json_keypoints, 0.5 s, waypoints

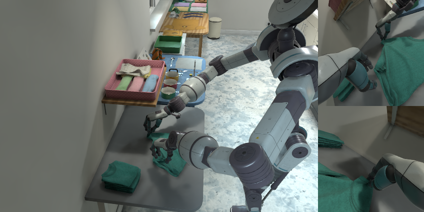R 736 -55 780, 30 21 -93, 91 23 35, 0, tips 18 50 153, 30 60 154, 4 60 154. L 611 220 833, 4 -3 -100, -82 56 -5, 46, tips 21 -25 153, 30 -91 155, 5 -91 154. Base. Camera 456 1285 1892, 13 -82 -56, -99 -15 -1
{"right": {"points": [699.7, -80.0, 891.9, 726.6, -56.9, 776.8, 744.8, -52.2, 783.8], "thumb": [17.8, 50.1, 152.9], "index": [29.6, 60.4, 154.2], "middle": [3.6, 59.8, 153.9]}, "left": {"points": [606.2, 223.2, 953.0, 584.2, 238.3, 831.4, 638.3, 201.2, 834.8], "thumb": [21.1, -25.2, 153.3], "index": [29.8, -91.2, 154.6], "middle": [5.5, -91.4, 154.5]}, "base": [0.0, 0.0, 0.000]}

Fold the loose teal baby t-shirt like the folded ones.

{"right": {"points": [700.3, -80.2, 892.3, 727.4, -57.0, 777.3, 745.6, -52.4, 784.2], "thumb": [24.9, 82.0, 138.8], "index": [28.0, 39.2, 144.4], "middle": [6.4, 50.7, 149.3]}, "left": {"points": [607.3, 180.6, 929.1, 585.1, 189.7, 807.1, 645.9, 166.0, 811.8], "thumb": [21.2, -25.0, 153.4], "index": [29.8, -91.3, 154.5], "middle": [5.5, -91.5, 154.4]}, "base": [-0.1, -0.4, 0.000]}
